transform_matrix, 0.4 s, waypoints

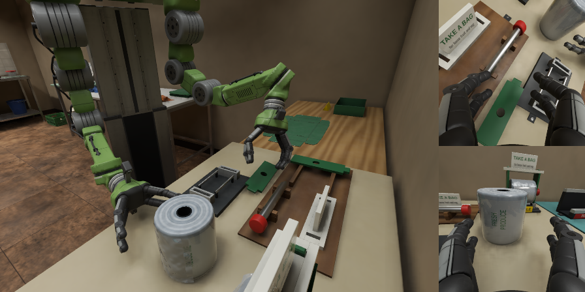R 540 -153 61, 98 18 -12, 19 -98 9, 126, tips 18 -74 147, 18 74 147, -18 74 147, -18 -74 147. L 545 175 97, 28 -47 -84, -61 -76 22, 72, tips 18 44 146, 18 -44 147, -18 -44 147, -18 43 146. Base. Camera 921 -238 400, -75 51 -41, 58 81 -4
right matrix: 0.099 0.186 0.978 0.540 0.108 -0.979 0.175 -0.153 0.989 0.088 -0.117 0.061; gripper: 0.126; thumb: 0.018 -0.074 0.147; index: 0.018 0.074 0.147; middle: -0.018 0.074 0.147; ring: -0.018 -0.074 0.147
left matrix: 0.738 -0.612 0.283 0.545 -0.451 -0.760 -0.468 0.175 0.502 0.218 -0.837 0.097; gripper: 0.072; thumb: 0.018 0.044 0.146; index: 0.018 -0.044 0.147; middle: -0.018 -0.044 0.147; ring: -0.018 0.043 0.146
base: 0.000 0.000 0.000

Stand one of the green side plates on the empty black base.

right matrix: 0.175 -0.030 0.984 0.539 0.001 -1.000 -0.030 -0.114 0.985 0.006 -0.175 0.075
left matrix: 0.649 -0.756 0.081 0.528 -0.693 -0.632 -0.347 0.188 0.314 0.169 -0.934 0.077; thumb: 0.018 0.044 0.147; middle: -0.018 -0.043 0.147
